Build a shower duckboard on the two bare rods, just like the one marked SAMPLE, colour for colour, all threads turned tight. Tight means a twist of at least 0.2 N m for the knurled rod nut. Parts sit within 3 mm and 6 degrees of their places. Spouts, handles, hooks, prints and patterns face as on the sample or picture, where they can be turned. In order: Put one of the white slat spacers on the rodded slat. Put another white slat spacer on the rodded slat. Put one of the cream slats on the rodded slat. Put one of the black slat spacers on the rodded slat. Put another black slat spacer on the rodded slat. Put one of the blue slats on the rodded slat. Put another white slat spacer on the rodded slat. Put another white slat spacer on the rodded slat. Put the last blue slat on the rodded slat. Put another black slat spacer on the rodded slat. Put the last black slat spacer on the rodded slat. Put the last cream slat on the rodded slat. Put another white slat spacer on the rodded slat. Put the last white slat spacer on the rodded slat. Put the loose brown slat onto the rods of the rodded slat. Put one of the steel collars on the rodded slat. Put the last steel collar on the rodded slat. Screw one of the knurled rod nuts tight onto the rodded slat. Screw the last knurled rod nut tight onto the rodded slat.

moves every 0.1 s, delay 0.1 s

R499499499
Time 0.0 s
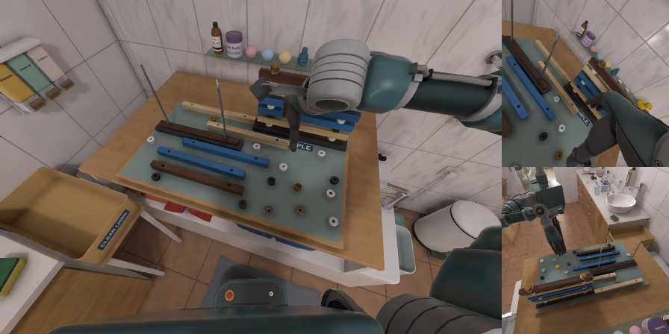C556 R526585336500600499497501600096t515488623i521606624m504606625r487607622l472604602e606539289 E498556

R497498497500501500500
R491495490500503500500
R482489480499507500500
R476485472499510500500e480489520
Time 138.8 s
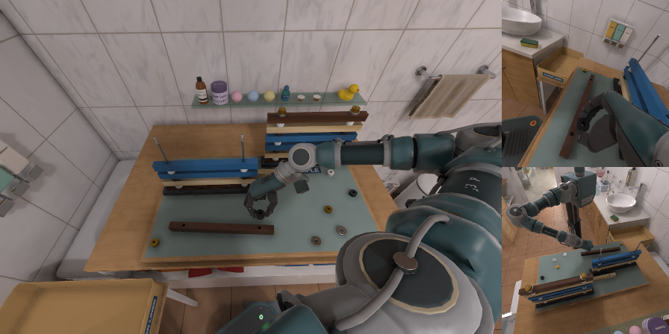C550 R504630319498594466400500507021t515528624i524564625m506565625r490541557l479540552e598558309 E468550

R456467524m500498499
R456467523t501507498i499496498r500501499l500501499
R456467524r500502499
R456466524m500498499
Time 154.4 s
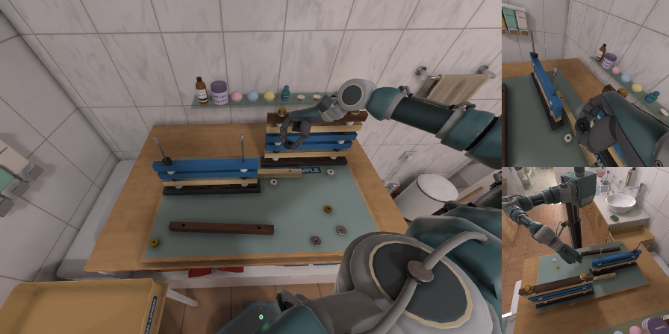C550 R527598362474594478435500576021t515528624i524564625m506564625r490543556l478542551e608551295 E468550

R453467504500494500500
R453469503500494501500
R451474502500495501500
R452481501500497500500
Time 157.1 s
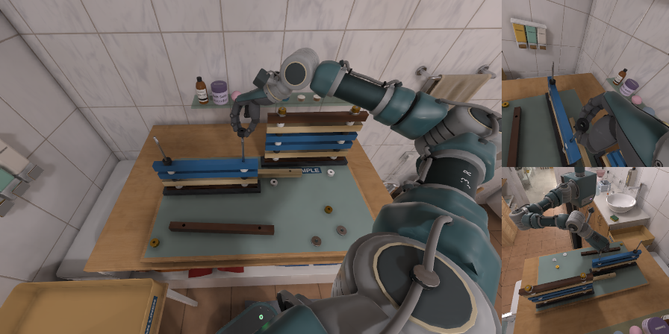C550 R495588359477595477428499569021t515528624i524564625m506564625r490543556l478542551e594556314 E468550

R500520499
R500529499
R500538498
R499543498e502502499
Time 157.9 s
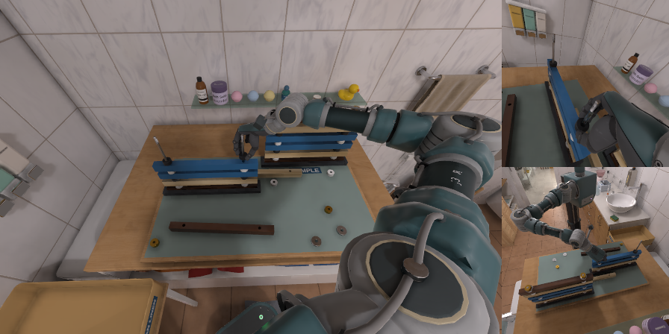C550 R495615359477595477427499569021t515528624i524564625m506564625r490543556l478542551e594559313 E468550

R500507498
R499502498
hold
Rt501514496i499491498m499494498
Rt501512497i499493498m500495498
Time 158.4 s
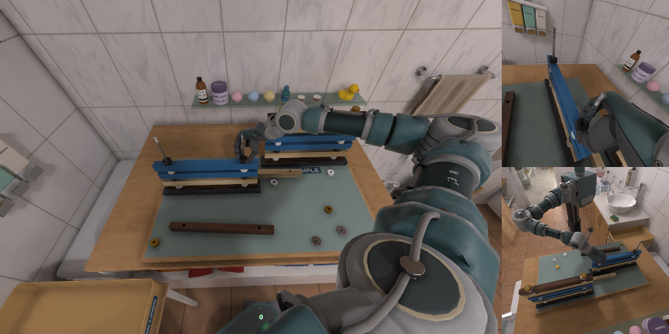C550 R495617360477595477428499569021t515528624i523564625m507564625r490543556l478542551e594560314 E468550

Rt500504499i500498499m500498499
Rt500499500i500501500m500501500
Rt500499500i500502500m500502500
Rt500498500i500502500m500502500
Rt500498500i500502500m500503500
Rt500498500i500502500
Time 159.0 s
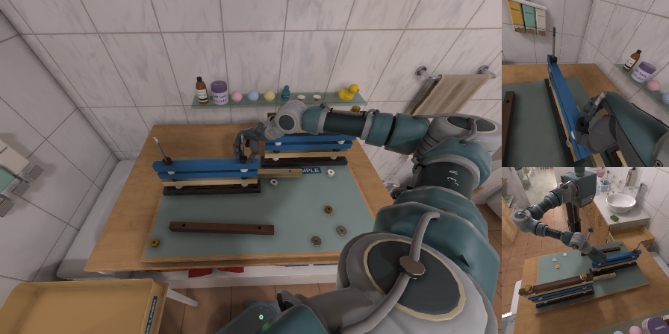C550 R495617359477595477428499569027t515525624i524568625m507567625r490543556l478542551e594560314 E468550

Ri500502500m500504500r500499502l500499503
Ri500502500r500498506
Rr500500505l501498506
R501498500t500499501r500500503
R509493507500501500500m500500501r500500502l500500503
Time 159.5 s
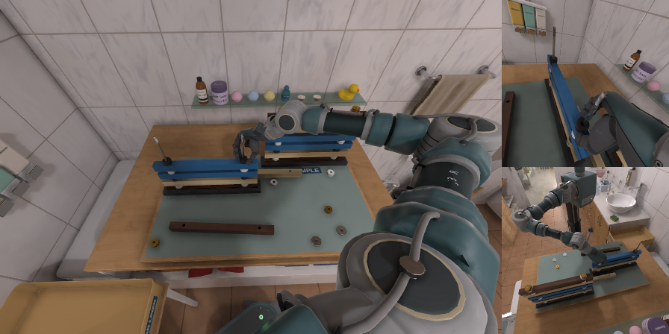C550 R495617359477595477428499569030t515524624i524570625m507570625r490542561l478540556e594560313 E468550

R518488515500504500500r500500502l500500502
R523488517500510500500r500500502
R522493512500514500500r500500502
R518499507500517500500l501500501
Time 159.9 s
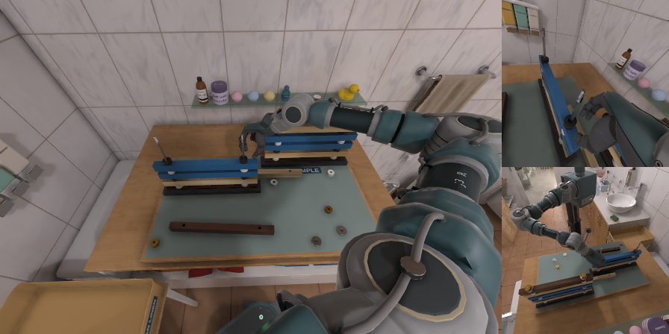C550 R502614365475595479434499575031t515524625i524570625m507570626r490541564l478539559e598558310 E468550

R514504502500517500500r500499501
R513509500500518500500r500499501
R514514500500518500500
R517523502499517501500
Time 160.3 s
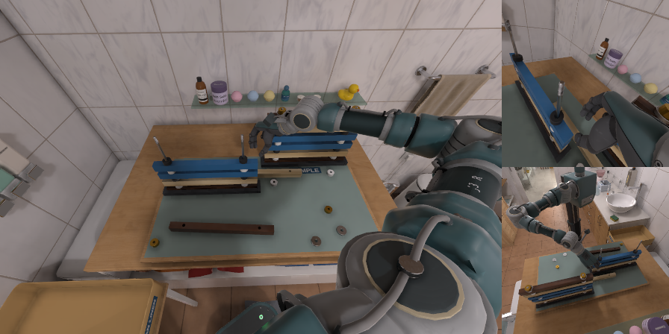C550 R508616368471595486455499589031t515524625i524570625m507570626r490541565l479539559e601556306 E468550

R517531504500516501500
R511539507500517500500
R502543508500518500500
R493544510499518501500
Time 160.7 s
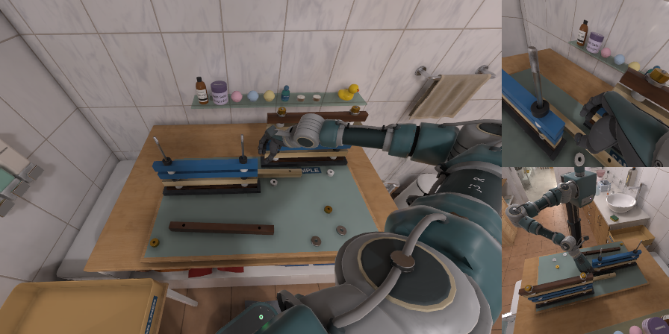C550 R513629371467594493477500597031t515524625i524570625m507570626r490540566l479539559e599559308 E468550

R489542510500516501500
R490534508500512500500
R494524504500507500500
R497512501500504500500
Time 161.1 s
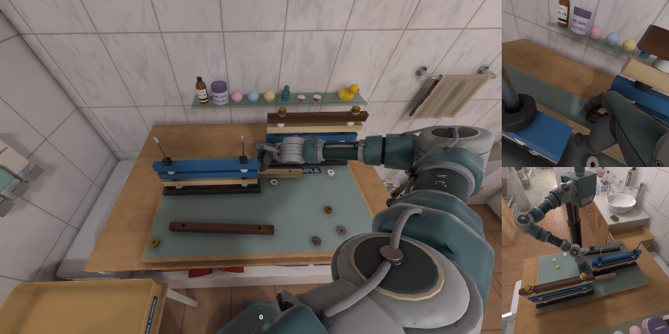C550 R510645375466594499497500600031t515524625i524570625m507570626r490540566l479539559e593567313 E468550

R499503499
hold
hold
hold
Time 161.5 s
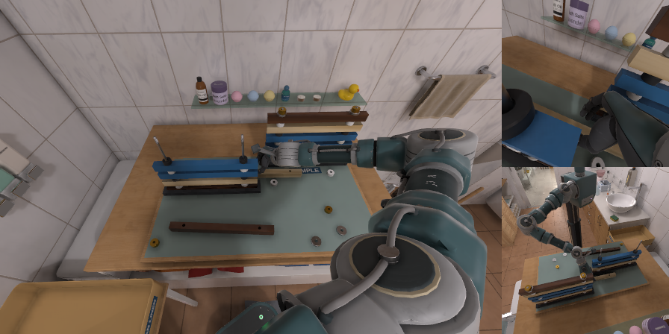C550 R510647376466594499499500600031t515524625i524570625m507570626r490540566l479539559e592568314 E468550

hold
hold
R500499499
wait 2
R501511498e497500503
R501522498
R500524498
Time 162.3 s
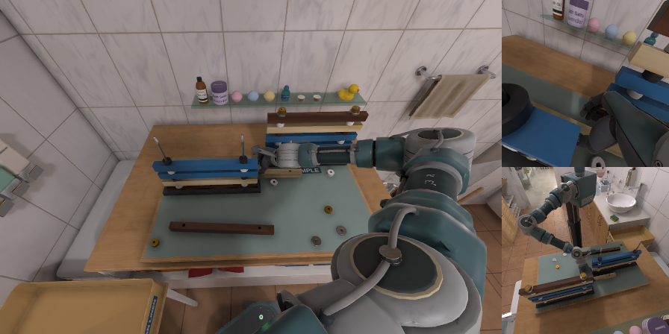C550 R510651376466594500499500600031t515524625i524570625m507570626r490540566l479539559e591568315 E468550

R500518498
R500509498
hold
hold
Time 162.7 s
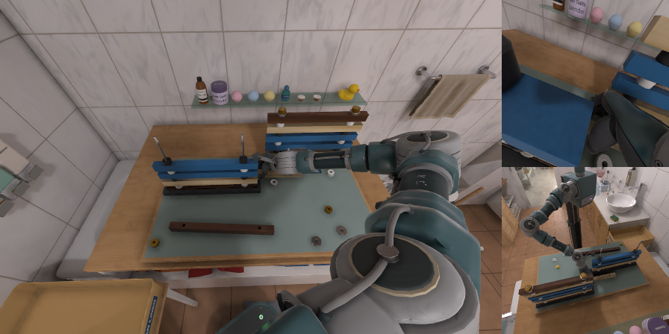C550 R511657376466594500499500600031t515524625i524570625m507570626r490540566l479539559e590570316 E468550

hold
Rt500506500i500496501m500494500
hold
Rt500506500i500495500m500494500
Rt500503499i500497499m499497499
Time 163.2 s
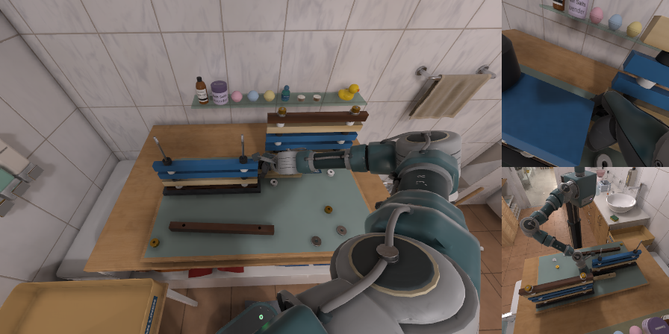C550 R511657376466594500499500600022t515529625i524566626m507565626r490540566l479539559e590570316 E468550

Rt501515495i499492497m499493496r500500498l500500499
Rt503525490i498488496m499488494r500500497l500500497
R500491499t503528489i498487496m500487494
R501475498t504530488i498486495m499486494r500500497l501500497
R502457497501500500500i498485495m499485494r500500497
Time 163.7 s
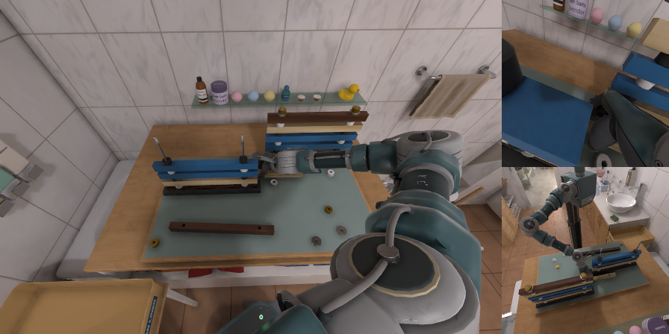C550 R511653375466594500499500600018t515531624i523564625m506564625r490540562l479539556e591569315 E468550

R503447495t503528488m499486494l501501498
R505442495t503527489i499486495r500501497l500501498
R506441494t503525490i499487496m500487495l500500498
R506441494t502524491m500488495r500501497l500500498
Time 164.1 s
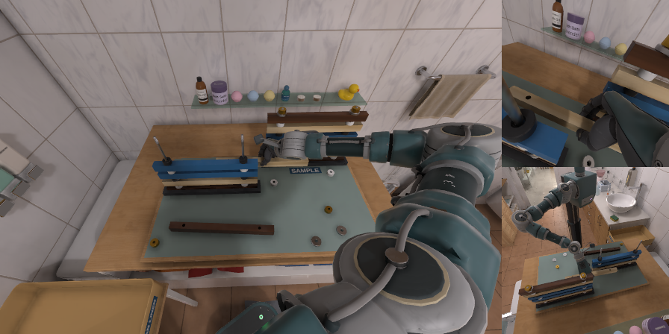C550 R513631374466594500499500600018t515531624i524564625m506564625r490541559l479540553e598560309 E468550

R506442493500499500500t502523491i498488496m500489495l500501498
R503442492t502521492i498489496r500501498
R498442492t502520493i498490497l500501499
R489444493m499490496r500501499
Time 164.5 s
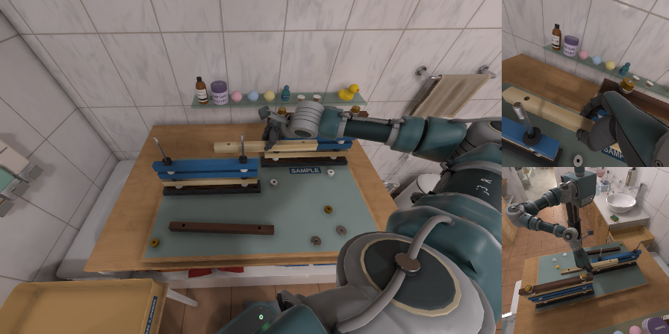C550 R514607371466594500498500600018t515531624i523564625m507564625r490542556l478541551e602555304 E468550

R479447494t502521492i499490497r500501499
R468453494
R458461495t502522492i499489497m500489496e473503531
R451469496t503524491i498488496m499488495e465502536
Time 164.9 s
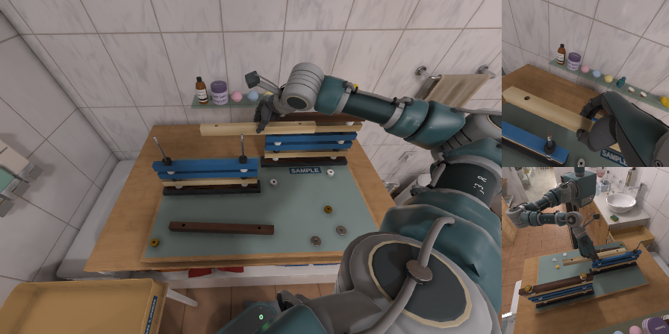C550 R503589369466594499498500600018t515531624i524564625m506564625r490543556l478542551e595556313 E468550

R447474496e459499537
R446479493
R445482489
R447489483
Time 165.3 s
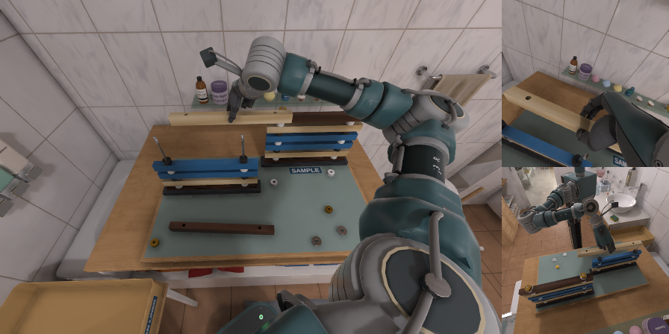C550 R481579367466594499498500600018t515531624i523564625m505564625r490543556l478542551e577555327 E468550

R449496476500499501500
R459504475
R472511481t502524491m500488495
R486511489
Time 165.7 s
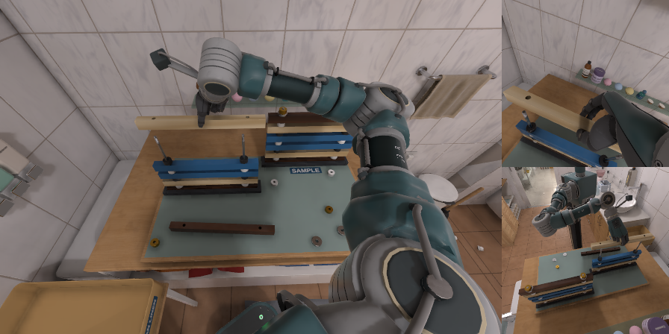C550 R465580359466594499497500600018t515531624i523564625m505564625r490543556l478542551e563557334 E468550

R495506494
hold
hold
hold
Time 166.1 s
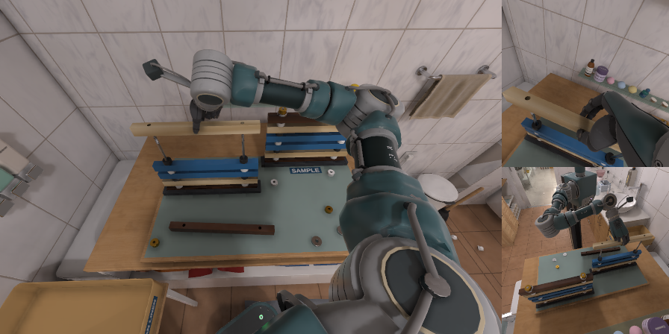C550 R463582358466594499497500600018t514531624i523564625m506564625r490543556l478542551e561557334 E468550

hold
R499501499501500500500
R499504499
R500507498501499500500
R500508498
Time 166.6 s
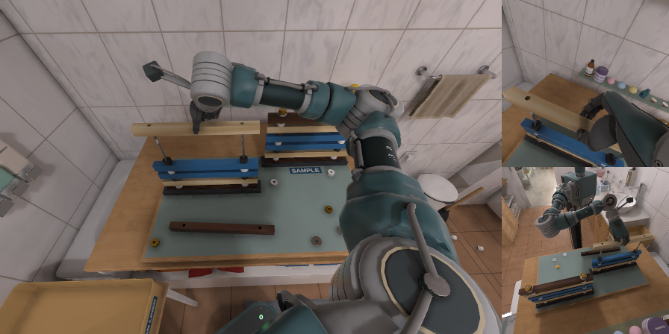C550 R463584358466594500497499600018t514531624i523564625m506564625r490543556l478542551e561558334 E468550

R500507498
R500506498
hold
hold
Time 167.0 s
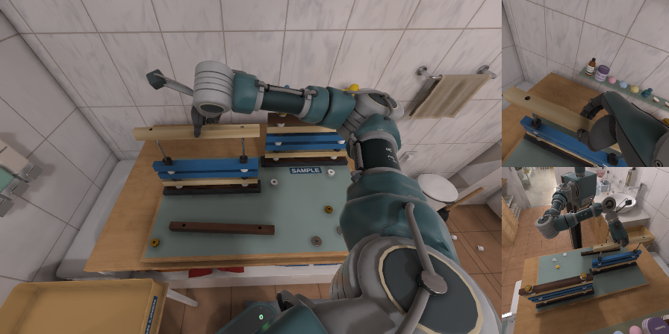C550 R463587358466594500497499600018t514531624i523564625m506564625r490543556l478542551e562560334 E468550

hold
R499511499e502501499
R499523499
R500535498
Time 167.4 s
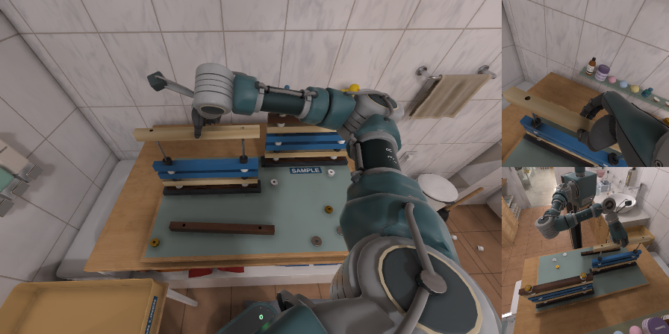C550 R463590358466594500496499600018t514531624i523564625m506564625r490543556l478542551e562560334 E468550

R500540498
R500539498
R500532498
R500522498
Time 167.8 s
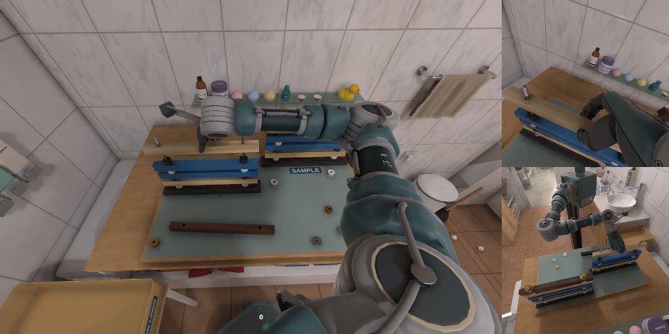C550 R463605358466594500497499600018t514531624i523564625m506564625r490543556l478542551e563567332 E468550

R500515498
hold
hold
hold
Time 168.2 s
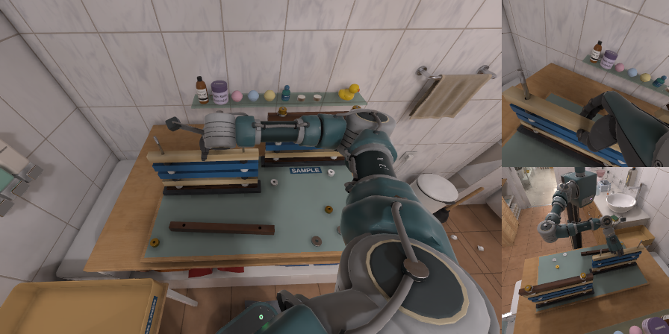C550 R463611358465594500497499600019t514531624i523564625m506564625r490543556l478542551e564569332 E468550

R500500499t501518494i499491497m500491496
Rt500506498i500497499m500497499
Rt500499500i500501500m500501500
Rt500499500i500501500m500501500
Rt500499500i500502500m500502500
Rt500498500i500502500m500502500
Rt500494500i500506500m500505500r500499501l500499501
